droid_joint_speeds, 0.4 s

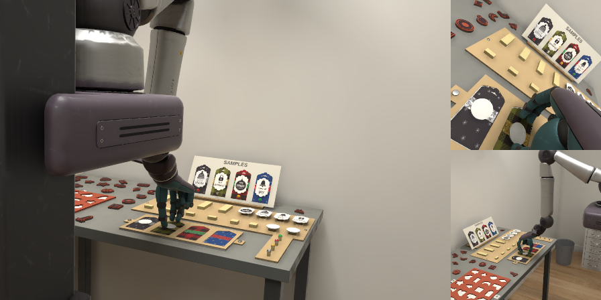R joints -10 68 6 115 17 -44 -8, 475 102 21, 3 0 -100, 100 1 3, 38, tips 15 20 124, 23 73 126, 6 73 125, -10 40 66, -21 39 59. Torso joints 832. Base. Camera -393 -373 348, 92 36 -15, 37 -93 6

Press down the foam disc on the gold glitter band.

[0.00, 0.03, -0.02, -0.13, 0.00, 0.05, -0.02, 0.61, 0.000, 0.000, 0.000, 0.000, 0.000, 0.000, 0.000, 0.000, 0.000, 0.000, 0.000, 0.000, 0.000, 0.000, 0.000, 0.000, 0.000, 0.000, 0.000]
